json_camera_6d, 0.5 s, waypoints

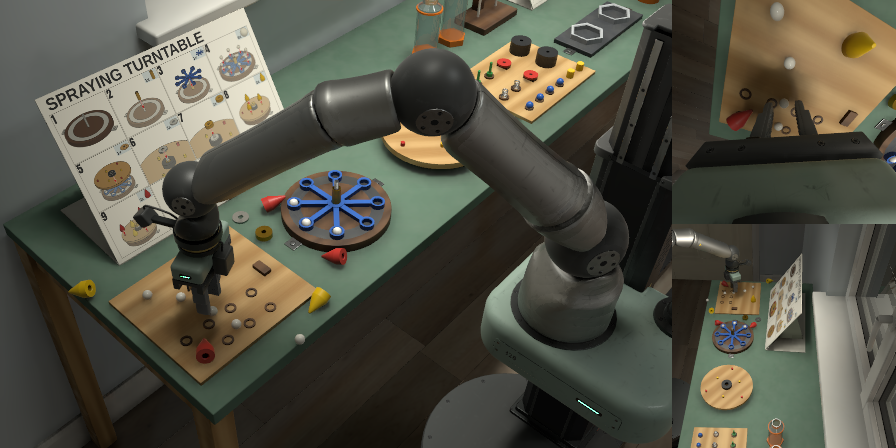R -198 114 1222, -1 72 69, 27 -66 70, 31. Camera 978, 1 -72 -69
{"arm": {"position": [-0.198, 0.114, 1.222], "rotation": [-0.962, -0.193, 0.192, 0.272, -0.664, 0.696], "gripper": 0.031}}

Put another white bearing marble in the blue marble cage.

{"arm": {"position": [-0.195, 0.131, 1.237], "rotation": [-0.962, -0.194, 0.192, 0.273, -0.665, 0.695], "gripper": 0.031}}
